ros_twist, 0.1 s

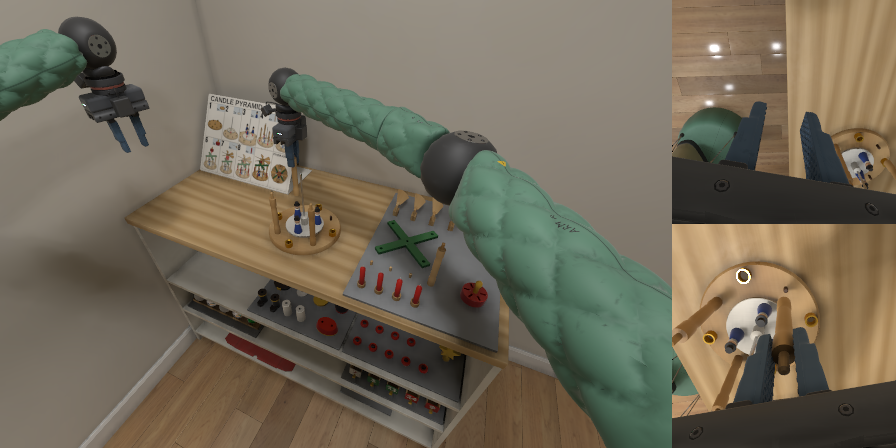R 913 307 205, -1 0 -100, 98 -19 -1, 17. L 715 630 320, 0 0 -100, 88 -47 0, 31. Base. Head 11 40. Camera 147 27 645, 75 14 -65, 19 -98 1

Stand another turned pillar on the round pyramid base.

right_twist: {linear: {x: 0.002, y: 0.003, z: -0.121}, angular: {x: 0.00, y: -0.01, z: -0.04}}
right_gripper: {position: 0.000}
left_twist: {linear: {x: 0.000, y: 0.000, z: 0.000}, angular: {x: 0.00, y: 0.00, z: 0.00}}
left_gripper: {position: 0.031}
cmd_vel: {linear: {x: 0.000, y: 0.000}, angular: {z: 0.00}}
head: {pan: 0.00, tilt: 0.00}
